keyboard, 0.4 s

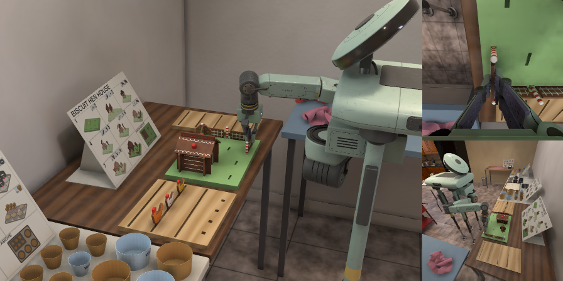R 153 863 1745, 8 97 22, -95 0 30, 6. Base. Camera 926, 0 45 89, 100 -1 0

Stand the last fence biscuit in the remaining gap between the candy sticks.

> a2 f3 w2 j1 z2
